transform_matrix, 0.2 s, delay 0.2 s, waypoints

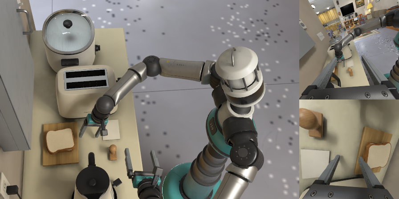R 568 -103 937, 31 4 -95, 95 7 31, 61. L 398 138 1228, 2 -95 -33, -97 6 -23, 80. Camera 546 659 2356, -16 -54 -83, -99 14 10
right matrix: -0.079 0.948 0.308 0.568 0.997 0.069 0.040 -0.103 0.017 0.310 -0.950 0.937; gripper: 0.061
left matrix: -0.239 -0.971 0.025 0.398 -0.321 0.055 -0.945 0.138 0.916 -0.234 -0.325 1.228; gripper: 0.080

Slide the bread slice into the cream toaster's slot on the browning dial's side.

right matrix: -0.079 0.949 0.304 0.571 0.997 0.069 0.045 -0.100 0.021 0.307 -0.952 0.918
left matrix: -0.240 -0.971 0.025 0.398 -0.321 0.055 -0.945 0.138 0.916 -0.235 -0.325 1.228
